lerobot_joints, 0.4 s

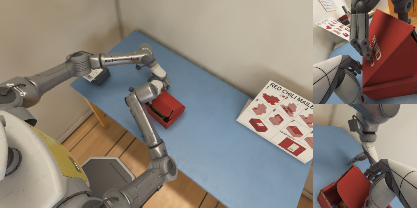R joints 42 13 -50 103 14 -88 47, 624 52 936, 2 1 -100, 94 34 2, 91, tips 10 -3 134, 25 106 135, 7 103 136, -12 100 131. L joints 54 31 -47 71 83 -67 -34, 713 108 867, -12 0 -99, -31 95 4, 104, tips 9 10 133, 25 -112 135, 6 -113 135, -11 -113 132. Torso joints 781. Base. Camera 246 -297 1828, 34 29 -89, 70 -71 3
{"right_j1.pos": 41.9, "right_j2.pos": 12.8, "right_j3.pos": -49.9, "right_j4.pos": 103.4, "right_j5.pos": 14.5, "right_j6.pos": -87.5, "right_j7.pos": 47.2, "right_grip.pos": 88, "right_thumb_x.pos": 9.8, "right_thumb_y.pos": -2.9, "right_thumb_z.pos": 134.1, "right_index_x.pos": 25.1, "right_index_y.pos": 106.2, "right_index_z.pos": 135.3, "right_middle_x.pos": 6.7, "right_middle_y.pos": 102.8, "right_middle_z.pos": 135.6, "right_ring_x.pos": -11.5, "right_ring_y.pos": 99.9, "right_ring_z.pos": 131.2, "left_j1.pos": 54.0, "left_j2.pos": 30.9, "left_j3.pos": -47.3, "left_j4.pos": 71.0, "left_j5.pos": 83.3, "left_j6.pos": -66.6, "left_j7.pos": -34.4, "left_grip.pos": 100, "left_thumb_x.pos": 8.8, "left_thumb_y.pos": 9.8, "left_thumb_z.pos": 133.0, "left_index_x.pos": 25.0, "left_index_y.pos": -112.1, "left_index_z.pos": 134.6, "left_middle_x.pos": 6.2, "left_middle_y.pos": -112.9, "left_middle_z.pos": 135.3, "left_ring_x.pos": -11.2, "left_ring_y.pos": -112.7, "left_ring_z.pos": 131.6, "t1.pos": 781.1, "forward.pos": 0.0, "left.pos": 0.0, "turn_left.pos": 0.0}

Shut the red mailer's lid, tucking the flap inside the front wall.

{"right_j1.pos": 41.1, "right_j2.pos": 13.2, "right_j3.pos": -50.6, "right_j4.pos": 103.5, "right_j5.pos": 13.3, "right_j6.pos": -85.9, "right_j7.pos": 47.0, "right_grip.pos": 73, "right_thumb_x.pos": 8.8, "right_thumb_y.pos": 2.2, "right_thumb_z.pos": 134.2, "right_index_x.pos": 25.0, "right_index_y.pos": 99.3, "right_index_z.pos": 136.4, "right_middle_x.pos": 6.7, "right_middle_y.pos": 102.6, "right_middle_z.pos": 135.6, "right_ring_x.pos": -11.6, "right_ring_y.pos": 100.2, "right_ring_z.pos": 131.3, "left_j1.pos": 54.0, "left_j2.pos": 31.0, "left_j3.pos": -47.3, "left_j4.pos": 71.0, "left_j5.pos": 83.3, "left_j6.pos": -66.7, "left_j7.pos": -34.4, "left_grip.pos": 100, "left_thumb_x.pos": 8.3, "left_thumb_y.pos": 9.9, "left_thumb_z.pos": 132.9, "left_index_x.pos": 25.1, "left_index_y.pos": -105.8, "left_index_z.pos": 136.2, "left_middle_x.pos": 6.1, "left_middle_y.pos": -113.1, "left_middle_z.pos": 135.3, "left_ring_x.pos": -11.2, "left_ring_y.pos": -112.9, "left_ring_z.pos": 131.6, "t1.pos": 780.9, "forward.pos": 0.0, "left.pos": 0.0, "turn_left.pos": 0.0}
